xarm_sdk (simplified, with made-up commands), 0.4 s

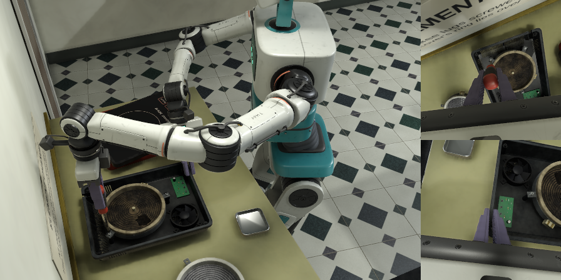R 337 187 56, -18 46 -87, 93 36 0, 8. L 544 433 208, 0 0 -100, 18 -98 0, 27. Base. Camera 248 1107 1035, 2 -74 -68, -100 -3 0
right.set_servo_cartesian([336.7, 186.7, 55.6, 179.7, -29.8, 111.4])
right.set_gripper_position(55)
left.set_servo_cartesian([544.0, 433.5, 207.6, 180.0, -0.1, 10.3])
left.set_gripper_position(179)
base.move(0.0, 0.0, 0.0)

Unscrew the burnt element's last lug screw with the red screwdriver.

right.set_servo_cartesian([334.7, 186.3, 55.6, 180.3, -29.6, 111.9])
right.set_gripper_position(36)
left.set_servo_cartesian([544.6, 433.4, 204.8, 180.0, 0.1, -29.9])
left.set_gripper_position(1)
